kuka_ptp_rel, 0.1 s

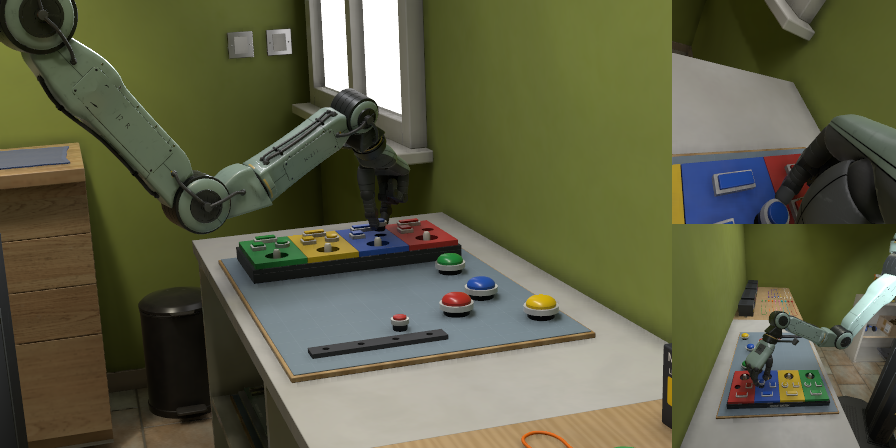R joints -33 30 87 18 -85 -28, 583 423 86, -1 0 -100, 43 90 -1, 12, tips 21 34 148, 21 76 150, 8 54 76, -13 51 67. Torso joints 611. Base. Camera 678 -1611 572, -9 97 -24, 100 8 -5

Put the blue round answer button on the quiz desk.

PTP_REL {A1 0.02, A2 -0.12, A3 -0.17, A4 0.01, A5 0.28, A6 -0.12}
GRIP(0.0)
